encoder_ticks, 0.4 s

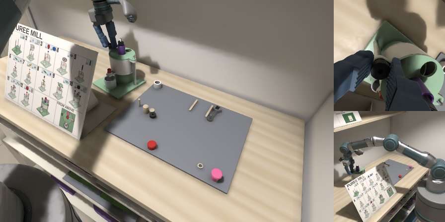R joints -28 58 49 -10 75 -165, 695 308 159, 5 -16 -99, 27 -95 17, 24. Torso joints 234. Base. Camera 113 -322 546, 64 36 -68, 54 -84 6
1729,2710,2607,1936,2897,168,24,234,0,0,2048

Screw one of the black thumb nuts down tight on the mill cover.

1742,2780,2469,1996,3041,723,14,234,0,0,2048
